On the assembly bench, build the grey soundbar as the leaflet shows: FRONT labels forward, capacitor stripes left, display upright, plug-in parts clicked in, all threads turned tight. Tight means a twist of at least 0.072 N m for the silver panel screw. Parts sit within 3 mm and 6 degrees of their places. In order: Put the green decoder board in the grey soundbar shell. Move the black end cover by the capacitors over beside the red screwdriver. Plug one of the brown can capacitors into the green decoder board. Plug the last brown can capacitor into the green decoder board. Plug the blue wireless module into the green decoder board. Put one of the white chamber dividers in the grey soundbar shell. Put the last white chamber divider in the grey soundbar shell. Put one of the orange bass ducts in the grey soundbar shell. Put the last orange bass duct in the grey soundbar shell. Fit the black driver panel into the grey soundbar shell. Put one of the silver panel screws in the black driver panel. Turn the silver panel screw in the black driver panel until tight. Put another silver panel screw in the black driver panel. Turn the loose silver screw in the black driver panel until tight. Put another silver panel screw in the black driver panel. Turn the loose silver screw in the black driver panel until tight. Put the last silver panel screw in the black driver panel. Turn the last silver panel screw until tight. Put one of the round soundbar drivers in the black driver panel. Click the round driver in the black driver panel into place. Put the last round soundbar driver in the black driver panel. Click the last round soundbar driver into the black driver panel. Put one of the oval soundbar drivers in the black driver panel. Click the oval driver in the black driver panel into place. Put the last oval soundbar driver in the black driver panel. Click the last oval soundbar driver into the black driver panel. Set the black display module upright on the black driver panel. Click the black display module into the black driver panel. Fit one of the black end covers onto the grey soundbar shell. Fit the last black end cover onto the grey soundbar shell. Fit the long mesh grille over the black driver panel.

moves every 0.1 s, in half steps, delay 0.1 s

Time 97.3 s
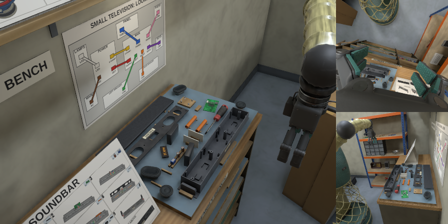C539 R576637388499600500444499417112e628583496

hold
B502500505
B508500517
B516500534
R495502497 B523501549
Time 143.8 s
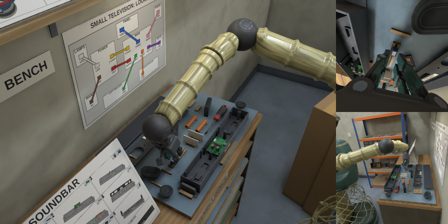C539 R503709451525589538416500555020e567620513

R500502500
R500500500498500501486
R500500500
hold
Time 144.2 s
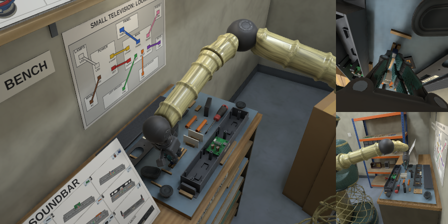C539 R503709451525589537416500555012e567620513

hold
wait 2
R503482501
R509466504
R524460510
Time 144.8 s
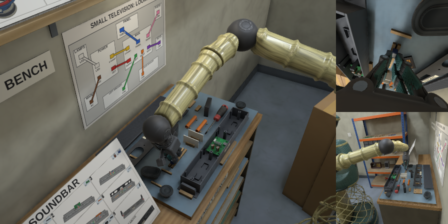C539 R504706452525589537416500555012e568618514

R543464520
R565468531e539476554
R583470539e548478567
R593472545e554478571
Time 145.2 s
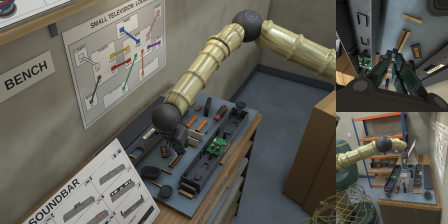C539 R517699458524590537416500554012e576612525

R593472545e558476569
R593474545501500497500e559482566
R592472543
R589474543
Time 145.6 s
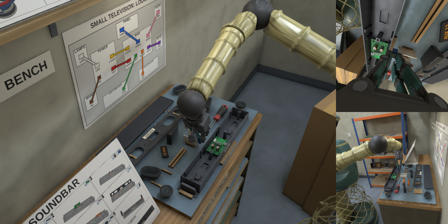C539 R534694466524590537416500554012e589608540

R583480539e561468545
R564502529e545464524
R540522519e522482511
R518528508e505500504
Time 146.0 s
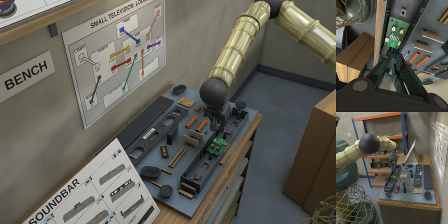C539 R550692473524590537416500554012e599602547

R506522503e496510502
R502512499
R499504498
R499502498
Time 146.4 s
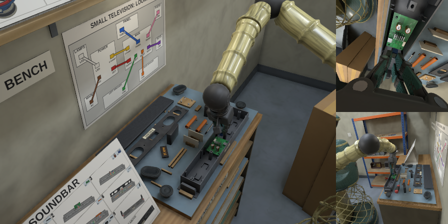C539 R552696474525589537416500554012e599603547

hold
hold
hold
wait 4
R499518498
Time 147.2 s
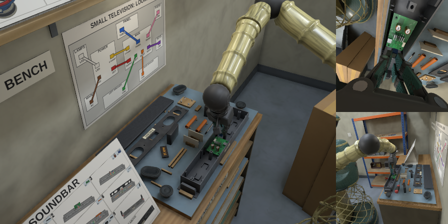C539 R551696474525589537416500554012e599603547

R497536499501500497500
R497540499
R498532501
R502522499
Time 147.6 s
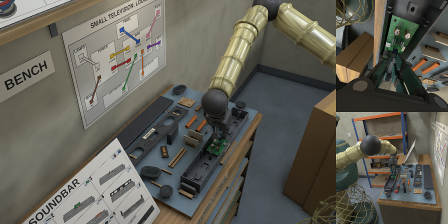C539 R551704474526589538416501554012e596607546

R502518499
R500516500
R501518502
hold
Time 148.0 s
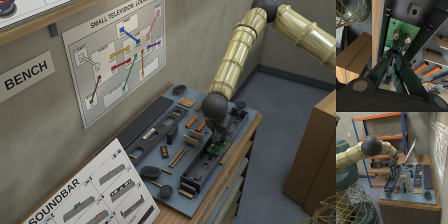C539 R551706474526589538416501554012e595608546

R501510502
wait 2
R501502502
R500494500
R500492500
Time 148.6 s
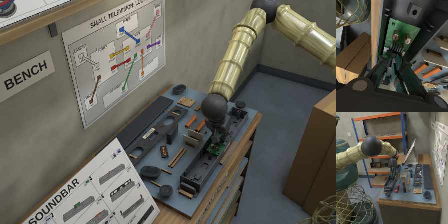C539 R551706474526589538416501554012e595608546

hold
hold
hold
hold
R499502498
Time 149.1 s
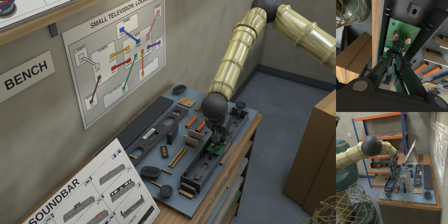C539 R551705474526589538416501554012e595607546

R499504498500500500510
R500504500500500500507
hold
hold
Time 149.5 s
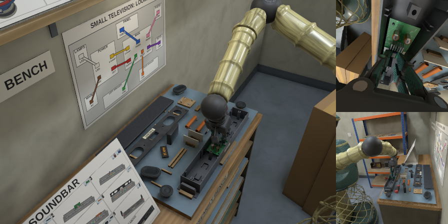C539 R551706474526589538416501554019e595608546

R502496499
R499476498e507496505
R497456499500496500500
R491450500496486502500
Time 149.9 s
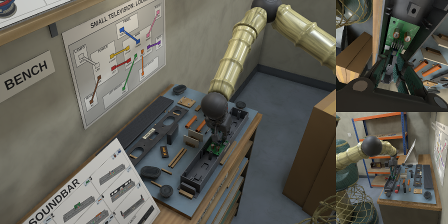C539 R551700474525589538415501552019e597606546

R480456502493472504503
R462476502485452506500
R447494504479432507500
R438504504475420504500
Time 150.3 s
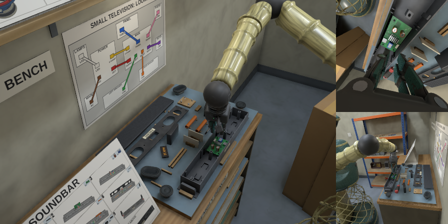C539 R543696475509593534402502522022e601605550

R436504503474414503504
R433508502472412499500e525544539
R436510503473414496500e518552533
R442514502477418492500
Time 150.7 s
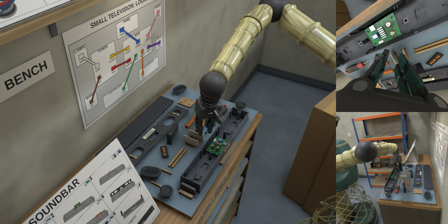C539 R529697475494599516409501459026e606613557

R446514502479424491503
R454512500483436489500
R464508501488450491500
R476506502493468495500
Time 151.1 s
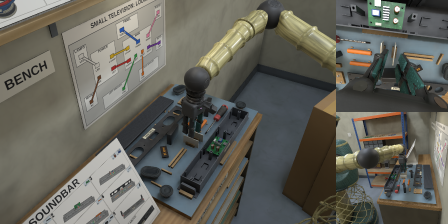C539 R520699476498600502438500421029e604620558

R487504500496482497500
R495500498499490498500
hold
hold
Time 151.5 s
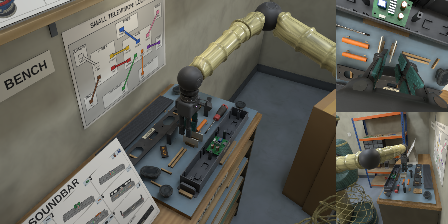C539 R518700476500600500446500416029e603621558

R500500500500500500500
hold
hold
hold
R508512493500500500491
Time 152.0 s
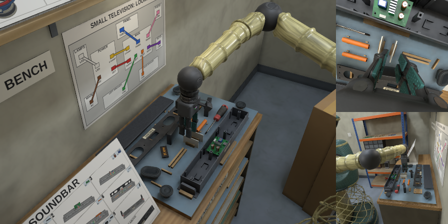C539 R518700476500600500446500416029e603621558

R515524490500500500486
R516528491
R512524493
R507520496
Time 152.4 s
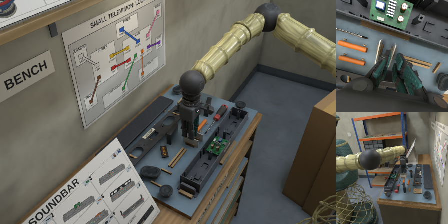C539 R520705475500600500446500416015e603622558

R502514499
R500506500
hold
R501500497500500500485
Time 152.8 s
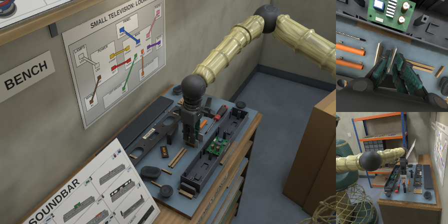C539 R521707475500600500446500416015e603623558

hold
hold
hold
hold
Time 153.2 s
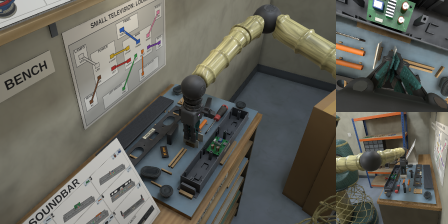C539 R521707474500600500446500416002e603623558

hold
R500478500
R500458500
R502448499e508486502
R504450495
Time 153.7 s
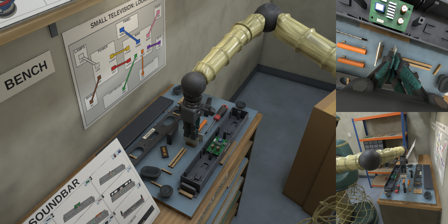C539 R521702475500600500446500416002e604621558

R515452485
R529458470
R550474450
R565488435
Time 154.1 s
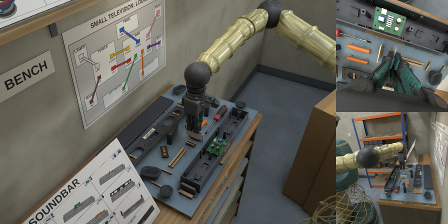C539 R525692470500600500446500416002e605616558

R563500436
R553508446
R536508465
R519504481
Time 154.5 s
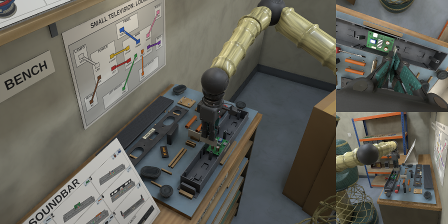C539 R538693457499600500446500416002e604614556

R509502491
R506502494
hold
hold
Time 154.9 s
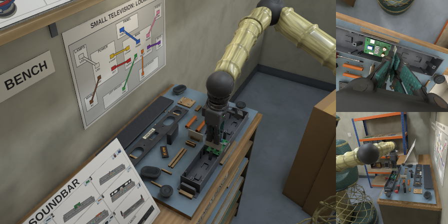C539 R540693456500600500446500416002e603614556

hold
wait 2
R499500498504500507500
R499502498508500514500
R500506500507500512500
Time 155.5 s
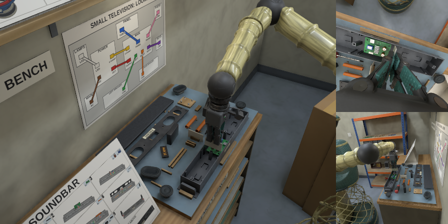C539 R540693456494600503446499416002e603613555

R502508499e499508503
R504506498
R505504497
R503504496495500496500
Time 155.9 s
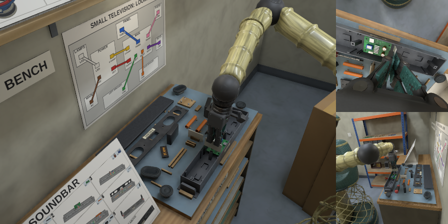C539 R540695456493600503446499416002e603614555

R497508499493500490500
R493510504493500490500
R493512504495500491500
R499508503
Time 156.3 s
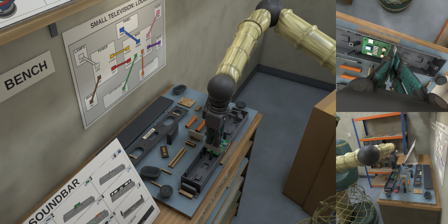C539 R539697456500600499446499416002e603616556

hold
R499500498
R497502495
R498504496
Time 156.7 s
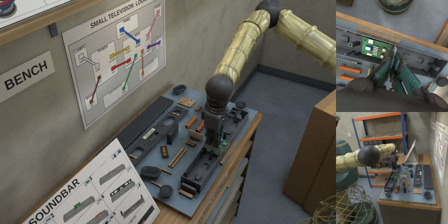C539 R539697456500600499446499416002e602617556

R500504500
hold
hold
R500500500
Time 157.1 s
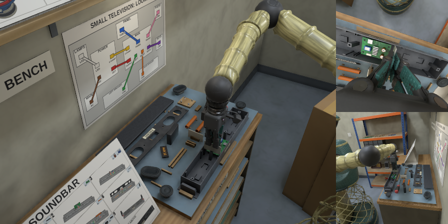C539 R539698456500600499446499416002e602617556

hold
R500502500
R500514500
R500528500
R500530500
R500522500
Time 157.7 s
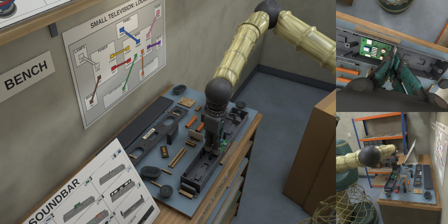C539 R539702456500600499446499416002e602619556

R502510499
hold
hold
hold
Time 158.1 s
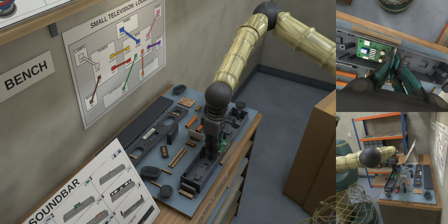C539 R539704456500600499446499416002e601619556

R500500500500500500510
R500500500500500500506
hold
R499500498
R498488501
